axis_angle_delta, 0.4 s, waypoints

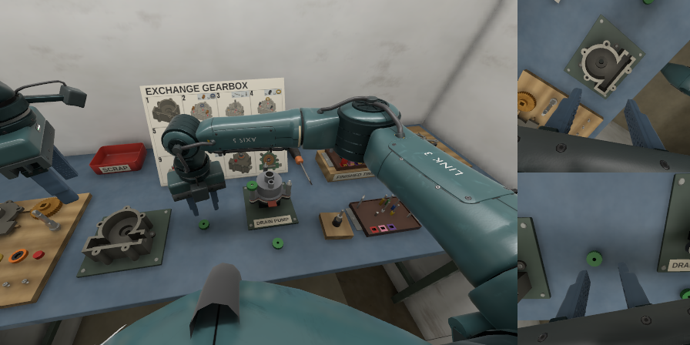R 423 75 939, -2 0 -100, 22 -98 -1, 38. L 399 288 1087, 1 -1 -100, -91 -42 -1, 58. Base. Head -9 45. Camera 110 -12 1353, 70 -11 -70, -15 -99 0

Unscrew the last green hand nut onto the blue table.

right position: 1.1 -5.0 4.0; rotation: -0.01 0.00 -1.00 35.6
left position: 0.0 0.0 0.0
base: 0.0 0.0 0.0
head: -0.2 0.0
